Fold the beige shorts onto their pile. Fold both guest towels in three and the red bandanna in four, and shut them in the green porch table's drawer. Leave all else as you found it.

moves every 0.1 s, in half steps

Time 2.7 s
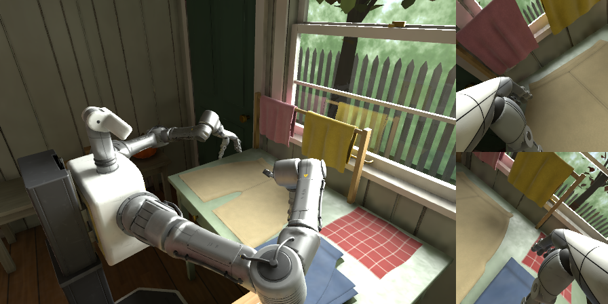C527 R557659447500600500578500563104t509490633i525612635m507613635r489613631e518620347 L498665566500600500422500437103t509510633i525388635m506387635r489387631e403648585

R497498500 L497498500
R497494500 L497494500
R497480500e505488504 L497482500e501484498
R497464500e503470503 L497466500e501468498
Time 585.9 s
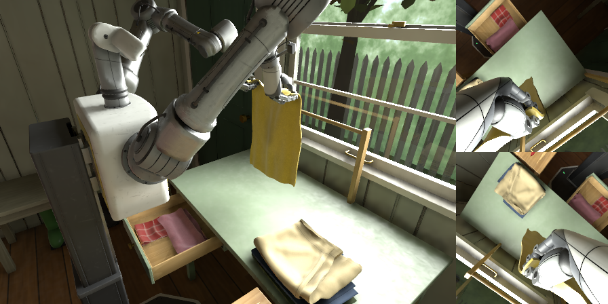C527 R552567488574543552465590475000t519550632i526560636m507560635r489554632e523497388 L523567534579543544537410521000t518451632i527437637m507440635r489446632e420506554

R482528493495500509500t504532481e508506512 L482528493495500506500t504467480
R488516495t504532481 L488518495496500505500t504467480
Rt504532481 Lt504467480
Rt504532481 Lt504467480
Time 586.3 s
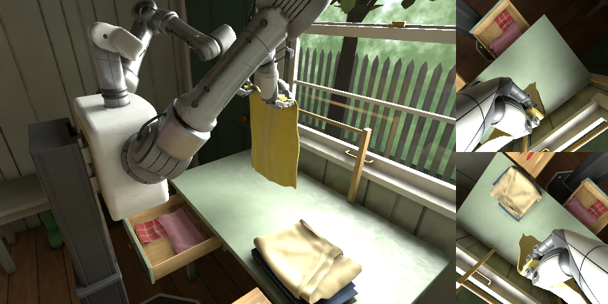C527 R550572487572547551462589473000t519550632i526560636m507560635r489554632e524498389 L520572533577546543540411523000t518451632i527437637m507440635r489446632e420507555

Rt504532481 Lt504467480
Rt504532481 Lt504467480
Rt504532481 Lt504467480
Rt504532481 Lt504467480
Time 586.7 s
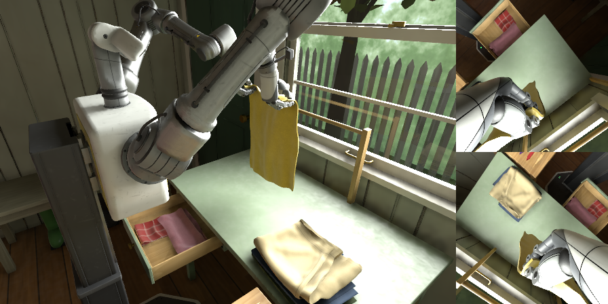C527 R550572487572547551462588473000t519550632i526560636m507560635r489554632e524498389 L520572533577546543540411523000t518451632i527437637m507440635r489446632e420507555

Rt504532481 L500500497t504467480
Rt504532481 Lt504467480
Rt504532481 Lt504467480
Rt504532481 Lt504467480
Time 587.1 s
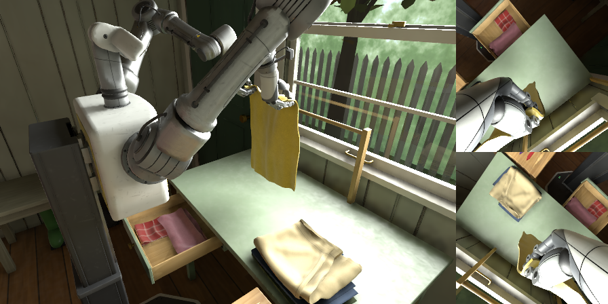C527 R550572487572547551462588473000t519550632i526560636m507560635r489554632e524498389 L521572533577546543540411523000t518451632i527437637m507440635r489446632e420507555

R497500497t504532481 Lt504467480
Rt504532481 Lt504467480
Rt504532481 Lt504467480
Rt504532481 Lt504467480
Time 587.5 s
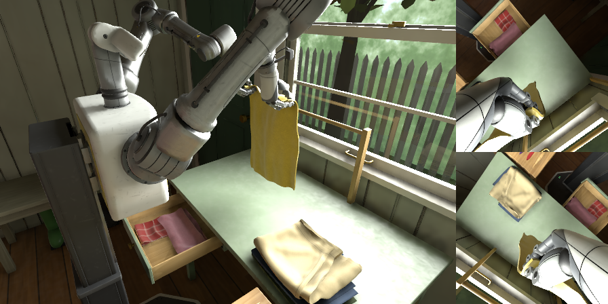C527 R550572487572547551462588473000t519550632i526560636m507560635r489554632e524498389 L520572533577546543540411523000t518451632i527437637m507440635r489446632e420507555

Rt504532481 Lt504467480
Rt504532481 Lt504467480
Rt504532481 Lt504467480
Rt504532481 Lt504467480
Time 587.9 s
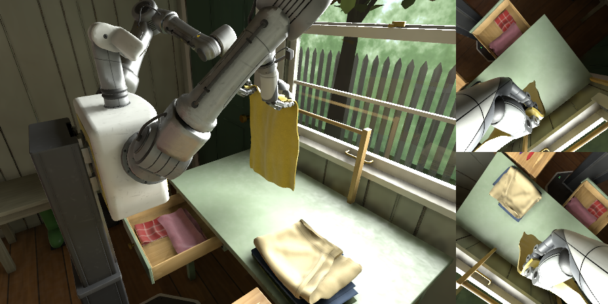C527 R550572487572547551462588473000t519550632i526560636m507560635r489554632e524498389 L521572533577546543540411523000t518451632i527437637m507440635r489446632e420507555

Rt504532481 Lt504467480
Rt504532481 Lt504467480 B498501500
Rt504532481 Lt504467480 B492503500
Rt504532481 Lt504467480 B483507500
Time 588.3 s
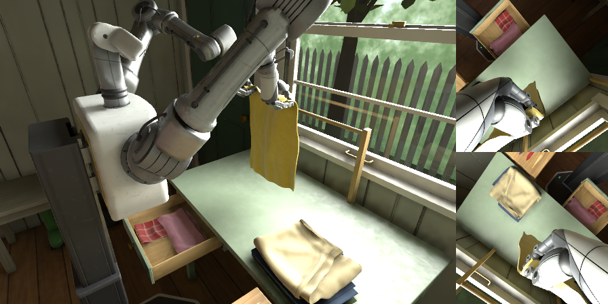C527 R549572487572547551462588473000t519550632i526560636m507560635r489554632e522498388 L520572533577547543541412523000t518451632i527437637m507440635r489446632e418507555

Rt504532481 L491494495500500500500t504467480 B474511500
Rt504532481 Lt504467480 B465515500
Rt504532481 Lt504467480 B457518500
Rt504532481 Lt504467480 B450521500
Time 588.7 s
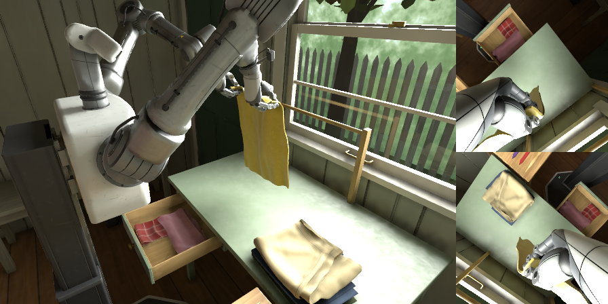C527 R533572484572547551462588473000t519550632i526560636m507560635r489554632e507497385 L504572529577547543541412523000t518451632i527437637m507440635r489446632e403506552

R497498500t504532481 L496500502t504467480 B445523500
Rt504532481 Lt504467480 B441525500
Rt504532481 Lt504467480 B438526501
Rt504532481 Lt504467480 B437526501
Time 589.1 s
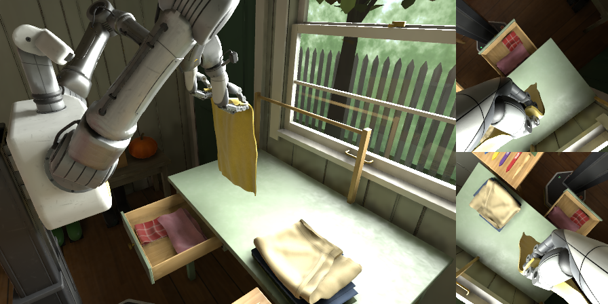C527 R506572480572547551462588473000t519550632i526560636m507560635r489554632e480498381 L477572525577547543541412523000t518451632i527437637m507440636r489446632e376507547

Rt504532481 Lt504467480 B437526500
Rt504532481 Lt504467480 B440525500
Rt504532481 Lt504467480 B444524500
Rt504532481 Lt504467480 B448522500
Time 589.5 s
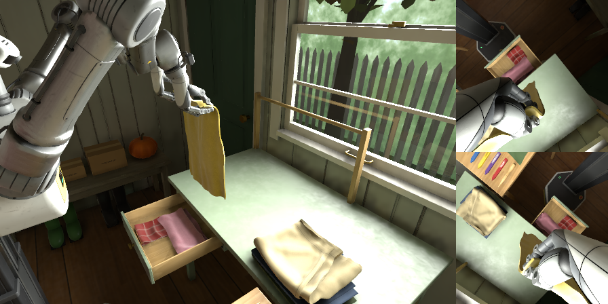C527 R478571475572546551462589473000t519550632i526560636m507560635r489554632e452498377 L448572520577547543541412523000t518451632i527437637m507440636r489446632e348507543

Rt504532481 Lt504467480 B454519500
Rt504532481 Lt504467480 B462516501
Rt504532481 Lt504467480 B470513500
Rt504532481 Lt504467480 B479509500
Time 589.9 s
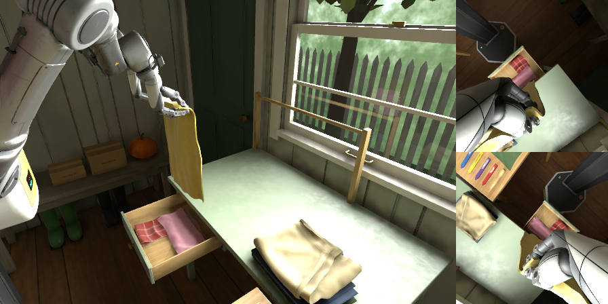C527 R459571472572546551462589473000t519550632i526560636m507560635r489554632e434498374 L430572518577547543541412523000t518451632i527437637m507440635r489446632e330507540

Rt504532481 Lt504467480 B489504500
Rt504532481 Lt504467480
Rt504532481 Lt504467480
Rt504532481 Lt504467480
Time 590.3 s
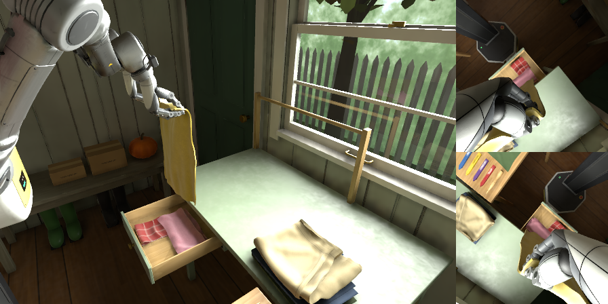C527 R457572471572547551462588473000t519550632i526560636m507560635r489554632e432498373 L427572517577547543541412523000t518451632i527437637m507440635r489446632e327507539

Rt504532481 Lt504467480
Rt504532481 Lt504467481
Rt504532481 Lt504467480
Rt504532481 Lt504467480
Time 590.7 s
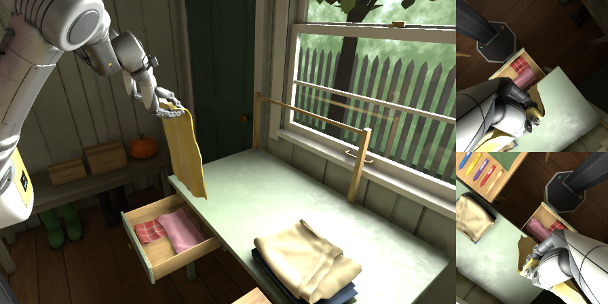C527 R457571471572546552462589473000t519550632i526560636m507560635r489554632e431498373 L427572517577547543541412523000t518451632i527437637m507440635r489446632e327507539

Rt504532481 Lt504467480
Rt504532481 Lt504467480
Rt504532481 Lt504467480
Rt504532481 Lt504467480
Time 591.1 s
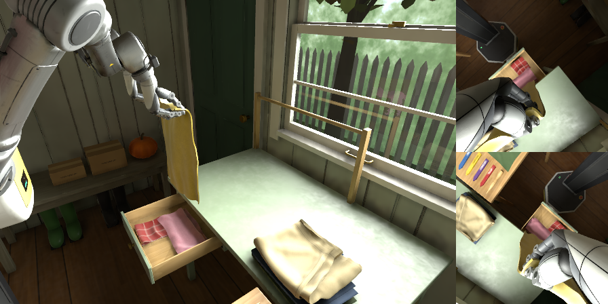C527 R457572471572547551462588473000t519550632i526560636m507560635r489554632e431498373 L428572517577547543541412523000t518451632i527437637m507440635r489446632e327507539

Rt504532481 Lt504467480
Rt504532481 Lt504467480
Rt504532481 Lt504467480
Rt504532481 Lt504467480
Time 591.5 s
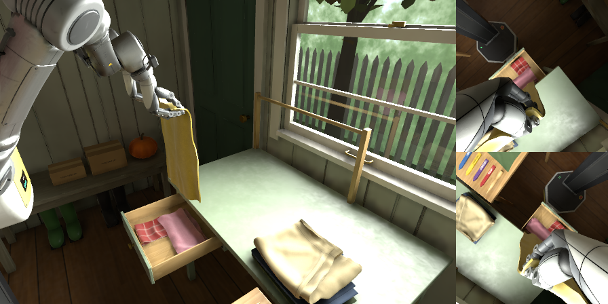C527 R457572471572547551462588473000t519550632i526560636m507560635r489554632e431498373 L427572517577547543541412523000t518451632i527437637m507440635r489446632e327507539

Rt504532481 Lt504467480
Rt504532481 Lt504467480
Rt504532481 Lt504467480
Rt504532481 Lt504467480
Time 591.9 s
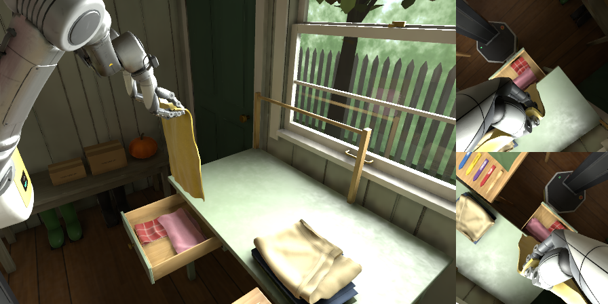C527 R457572471572547551462588473000t519550632i526560636m507560635r489554632e431498373 L428572517577547543541412523000t518451632i527437637m507440635r489446632e327507539

Rt504532481 Lt504467480
Rt504532481 Lt504467480
Rt504532481 Lt504467480
Rt504532481 Lt504467480
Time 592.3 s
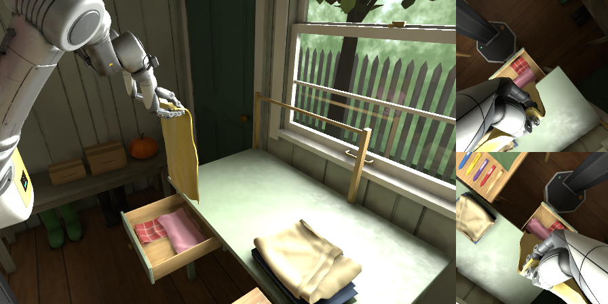C527 R457572471572547551462588473000t519550632i526560636m507560635r489554632e431498373 L428572517577547543541412523000t518451632i527437637m507440635r489446632e327507539

Rt504532481 Lt504467480
Rt504532481 Lt504467480
Rt504532481 Lt504467480
Rt504532481 Lt504467480
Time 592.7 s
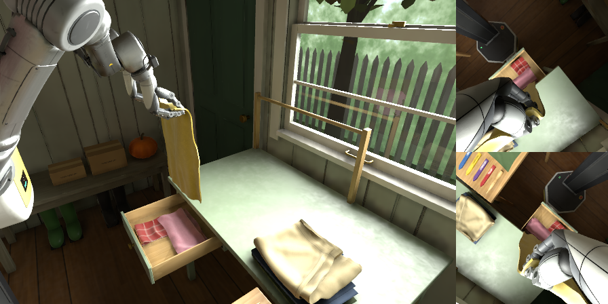C527 R457572471572547551462588473000t519550632i526560636m507560635r489554632e431498373 L428572517577547543541412523000t518451632i527437637m507440635r489446632e327507539

Rt504532481 Lt504467480
Rt504532481 Lt504467480
Rt504532481 Lt504467480
Rt504532481 Lt504467480
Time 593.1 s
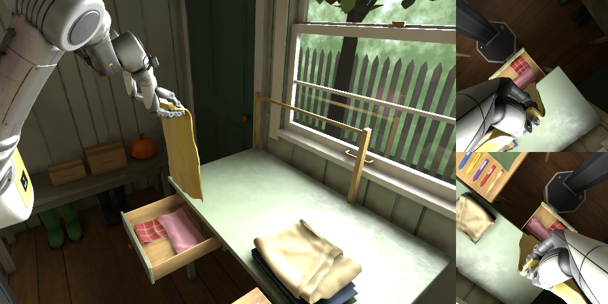C527 R457572471572547551462588473000t519550632i526560636m507560635r489554632e431498373 L428572517577547543541412523000t518451632i527437637m507440635r489446632e327507539

Rt504532481 Lt504467480
Rt504532481 Lt504467480
Rt504532481 Lt504467480
Rt504532481 Lt504467480
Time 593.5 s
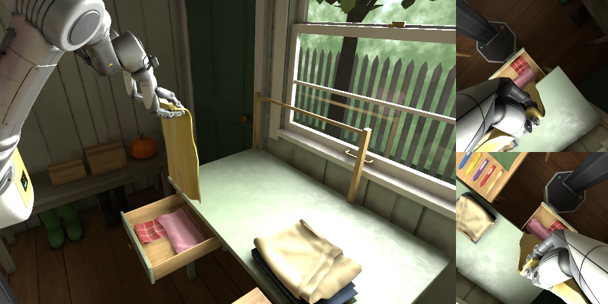C527 R457572471572547551462588473000t519550632i526560636m507560635r489554632e431498373 L428572517577547543541412523000t518451632i527437637m507440635r489446632e327507539

Rt504532481 Lt504467480
Rt504532481 Lt504467480
Rt504532481 Lt504467480
Rt504532481 Lt504467480
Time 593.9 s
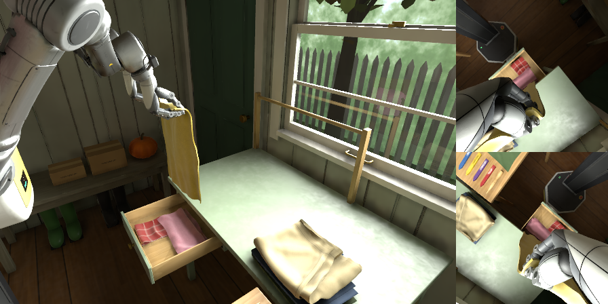C527 R457572471572547551462588473000t519550632i526560636m507560635r489554632e431498373 L428572517577547543541412523000t518451632i527437637m507440635r489446632e327507539

Rt504532481 Lt504467480
Rt504532481 Lt504467480
Rt504532481 Lt504467480
Rt504532481 Lt504467480
Rt504532481 Lt504467480
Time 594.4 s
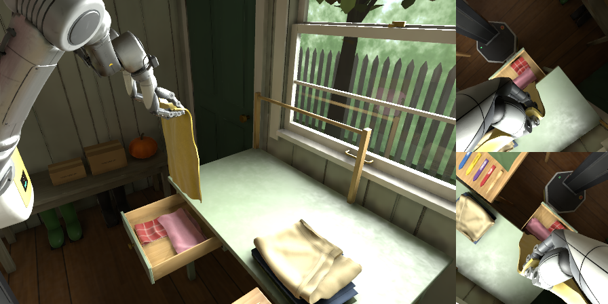C527 R457572471572547551462588473000t519550632i526560636m507560635r489554632e431498373 L428572517577547543541412523000t518451632i527437637m507440635r489446632e327507539

Rt504532481 Lt504467480
Rt504532481 Lt504467480
Rt504532481 Lt504467480
Rt504532481 Lt504467480
R497500497t504532481 L498500499t504467480
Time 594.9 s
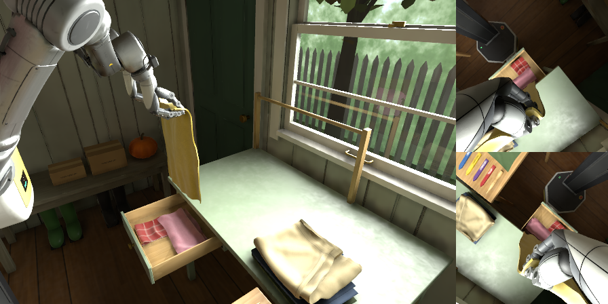C527 R457572471572547551462588473000t519550632i526560636m507560635r489554632e431498373 L428572517577547543541412523000t518451632i527437637m507440635r489446632e327507539

R498510499t504532481 L498510499t504467480
R500522500499500502500t504532481 L498522499499500502500t504467480
R500532500497500503500t504532481 L500532500t504467480
R500538500t504532481 L502538501500500503500t504467480
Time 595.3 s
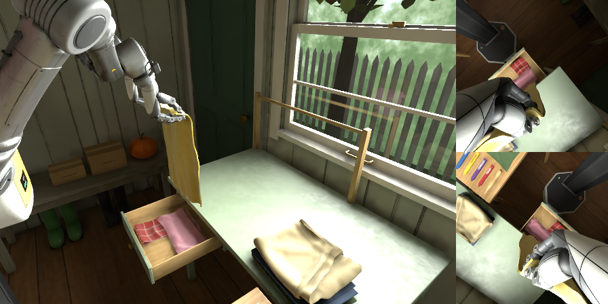C527 R457577471571548551461588472000t519550632i526560636m507560635r489554632e433499374 L428578517577548543542412524000t518451632i527437637m507440635r489446632e329508540

R500544500499500502500t504532481 L502544501499500504500t504467480
R501548498499500502500t504532481i494475488e516516521 L500548500t504467481
R501552498499500502500t504532481e516518524 L500552500499500502500t504467481
R500554500497500503500t504532481e519522524 L500554500499500502500t504467480
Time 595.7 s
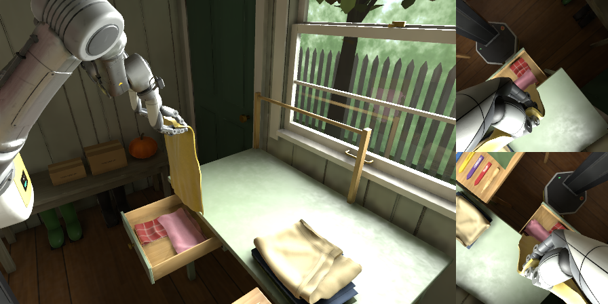C527 R458589472571550550460587471000t519550632i527560636m507560635r489554632e436502378 L429589518575550543543413524000t519451632i527437637m507440636r489446632e333512542

R499556502t504533481e521526525 L502554501497500503500t504467480r500501500
R502556501500500503500t504533481e522528524 L502556501t504467480
R500554500500500503500t504533481e522528524 L503554500499502502500t504467481
R501550498497500503500t504533480m499486493r500499500e520528522 L503550500499502502500t504467481
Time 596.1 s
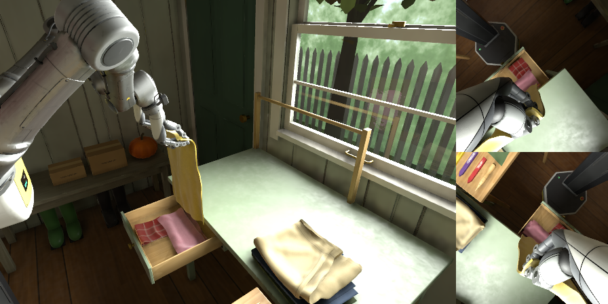C527 R459601472570552549458586470000t519550632i527561636m507560636r489554632e440507383 L430601518575552542545414525000t519451632i527437637m507440636r489447632e338518544

R501548498t504533480e519528521 L502546501499500502500t504467480
R502542501499498502500t504533480e517526520 L502542501499500502500t504467480i493527487
R503534503t504533480e516524518 L503536503499500502500t504467480
R506530502500500503500t504533480e514522514 L505530504499500502500t504467480
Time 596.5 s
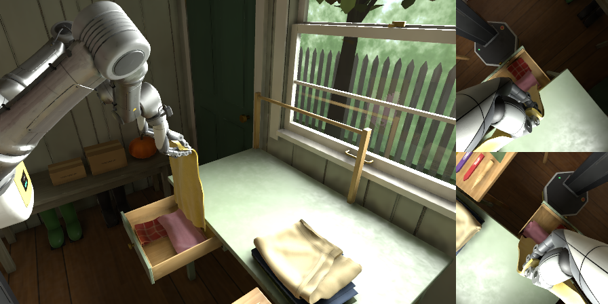C527 R460610473569553549457585469000t519550632i527561636m507560636r489553632e443512387 L431610519574553542546415526000t519451632i528438636m507440636r489447632e342523545

R506526502t504533480 L507524504499500502500t504467481
R507524504499500502500t504533480 L507524504t504467481
R507524504499500502500t504533480 L507524504500500503500t504467481
R509524505499500502500t504533480 L507522504t504467480e520514498
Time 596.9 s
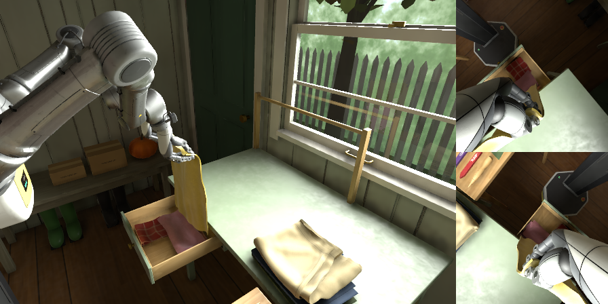C527 R462616474569554548456584469000t519550632i527561636m507560636r489553632e446516390 L433616520573555542548416527000t519451632i528438636m507440636r489447632e345527546

R507522504t504533480 L507522504499500502500t504467480e517512498
R507520504499500502500t504533480 L507522504t504467480
R506520502t504533480 L505520504499502502500t504467480
R502520501t504533480 L502520501t504467480
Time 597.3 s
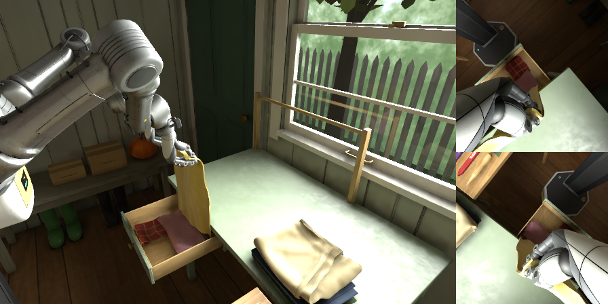C527 R464621475568555548455583468000t519550632i527561636m507560636r489553632e447520393 L435621522572556540549417527000t519451632i528438636m507440636r489447632e348529546

R493518496t504533480 L494518495500500500500t504467480
R485516490t504533480 L485516490t504467480
R477516484501500498500t504533480 L476514485501500498500t504467480
R473516480t504533480 L473514483503500497500t504467480
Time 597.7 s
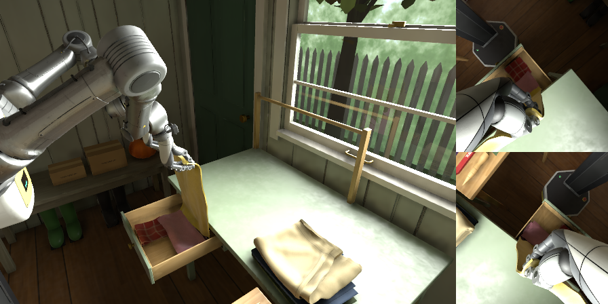C527 R460625474569555548455584468000t519550632i527561636m507560636r489553632e449522393 L431625519573555541548416527000t519451632i528438636m507440636r489447632e348532547

R470516480501500498500t504533480 L470516480t504467480
R471514481t504533480 L470516480501500498500t504467480
R471516481501500498500t504533480 L470516480t504467480
R470518480503500497500t504533480 L471518481500500497500t504467480
